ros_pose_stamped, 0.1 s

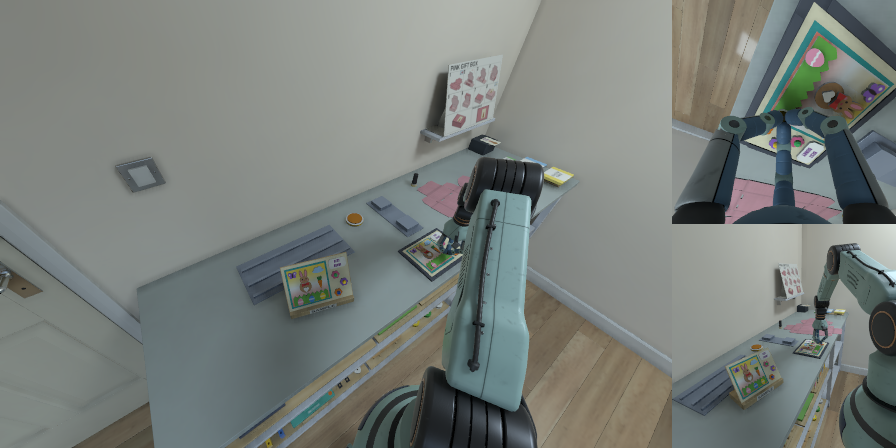R 315 -535 54, 0 -1 -100, 100 0 0, 5, tips 0 -10 145, 10 5 145, -8 5 145. Base. Camera 38 164 769, 60 -41 -68, -56 -83 0
pose: {position: {x: 0.3151, y: -0.5348, z: 0.0536}, orientation: {x: 0.707, y: 0.707, z: -0.002, w: 0.002}}
gripper: {position: 0.0047}
thumb: {thumb_x: 0.0000, thumb_y: -0.0103, thumb_z: 0.1450}
index: {index_x: 0.0100, index_y: 0.0050, index_z: 0.1448}
middle: {middle_x: -0.0083, middle_y: 0.0046, middle_z: 0.1448}
base: {forward: 0.0000, left: 0.0000, turn_left: 0.000}

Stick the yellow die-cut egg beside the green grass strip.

pose: {position: {x: 0.3164, y: -0.5344, z: 0.0486}, orientation: {x: 0.704, y: 0.710, z: -0.003, w: -0.002}}
gripper: {position: 0.0070}
thumb: {thumb_x: 0.0000, thumb_y: 0.0061, thumb_z: 0.1346}
index: {index_x: -0.0110, index_y: -0.0066, index_z: 0.1293}
middle: {middle_x: 0.0121, middle_y: -0.0074, middle_z: 0.1283}
